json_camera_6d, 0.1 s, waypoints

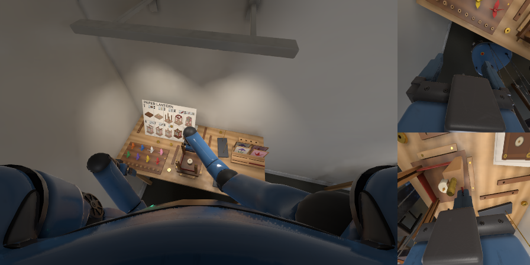R -47 122 919, 1 53 85, 23 -83 52, 3. L -395 217 704, -8 46 89, 100 4 6, 94. Base. Camera 965, 0 -54 -84
{"right": {"position": [-0.047, 0.122, 0.919], "rotation": [-0.974, -0.188, 0.127, 0.226, -0.825, 0.517], "gripper": 0.003}, "left": {"position": [-0.395, 0.217, 0.704], "rotation": [0.007, -0.888, 0.461, 0.997, 0.042, 0.065], "gripper": 0.094}, "base": [0.000, 0.000, 0.000]}

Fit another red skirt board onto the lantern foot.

{"right": {"position": [-0.047, 0.140, 0.948], "rotation": [-0.974, -0.188, 0.127, 0.227, -0.825, 0.517], "gripper": 0.000}, "left": {"position": [-0.395, 0.217, 0.704], "rotation": [0.006, -0.892, 0.453, 0.998, 0.035, 0.057], "gripper": 0.094}, "base": [0.000, 0.000, -0.001]}
